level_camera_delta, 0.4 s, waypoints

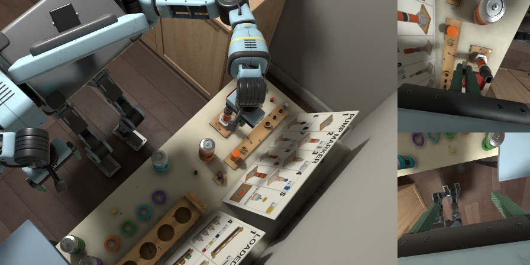R -336 1047 273, 0 100 0, -67 0 -74, 110. L 173 1165 473, 1 100 -1, -71 1 70, 8. Base. Camera 1328, 3 94 35, 100 -3 0

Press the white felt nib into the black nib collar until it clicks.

R500500500 L472472553500499501493 B500500500
